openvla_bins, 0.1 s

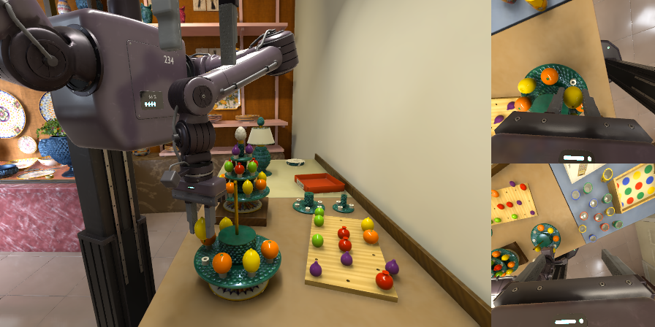R -48 -136 288, 2 97 25, -40 24 -88, 110. L -96 146 541, 2 97 25, -89 -9 44, 33. Base. Camera 1290, -2 -97 -25

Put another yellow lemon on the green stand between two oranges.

128 128 128 128 128 128 255 128 135 130 128 128 128 2 128 128 128
